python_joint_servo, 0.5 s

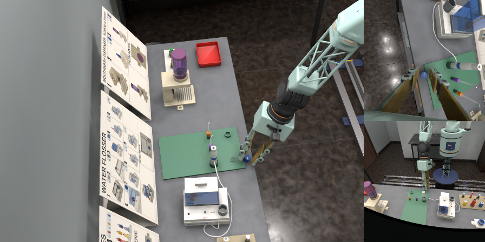R joints 20 56 103 83 11 -172, 882 -245 39, 38 7 -92, 88 -33 34, 38. Torso joints 216. Camera 1123 668 1546, 0 -59 -81, -99 9 -6
arm.servo_j([0.353, 0.969, 1.804, 1.444, 0.196, -3.010])
arm.gripper.move(0.038)
torso.move(0.216)

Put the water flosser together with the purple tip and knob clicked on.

arm.servo_j([0.352, 0.974, 1.799, 1.443, 0.193, -2.999])
